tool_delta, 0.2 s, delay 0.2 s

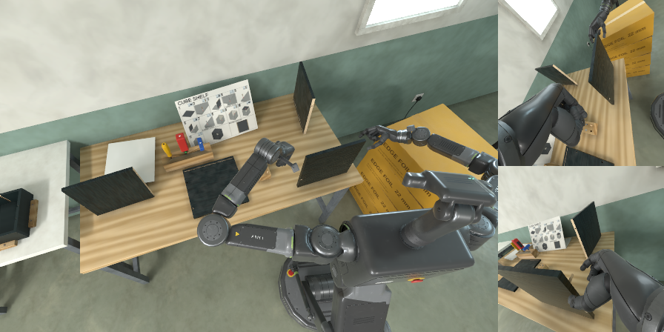R 538 1020 737, -78 57 -25, -31 -1 95, 38, tips 15 10 124, 15 83 125, 6 44 75, -10 40 66, -22 39 60. L 128 910 554, 0 100 0, -64 0 -77, 0, tips 21 -44 80, 17 -48 125, 6 -44 74, -10 -40 67, -22 -39 59. Base. Camera 2033, -1 86 51, 100 2 0

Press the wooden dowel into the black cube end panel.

R509500525500500500501t500500500i500500500m500500500r500499500l500500500 L500500500t500500500i500500500m500500500r500500500l500500500 B500500500
